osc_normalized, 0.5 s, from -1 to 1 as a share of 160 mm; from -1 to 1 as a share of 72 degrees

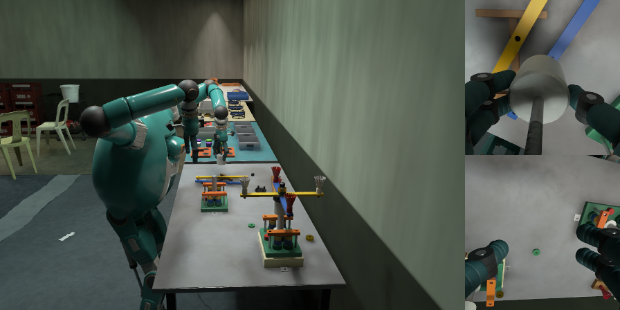R 314 -346 1137, -1 21 -98, -40 90 19, 60, tips 0 -39 145, 12 37 147, -12 38 146. L 325 233 951, 0 1 -100, 64 -77 -1, 39, tips 0 27 145, 12 -30 146, -12 -28 146. Base. Camera 605 -1543 1506, -12 95 -29, 99 13 1

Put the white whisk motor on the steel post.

[0.000, 0.000, 0.000, 0.000, 0.000, 0.000, 0.05, 0.000, 0.000, 0.000, 0.000, 0.000, 0.000, 0.000, 0.000, 0.000, -0.053, -0.686, 0.249, 0.002, 0.000, -0.190, 0.62, 0.000, 0.000, 0.000, 0.000, 0.000, 0.000, 0.000, 0.000, 0.000, 0.000, 0.000, 0.000]
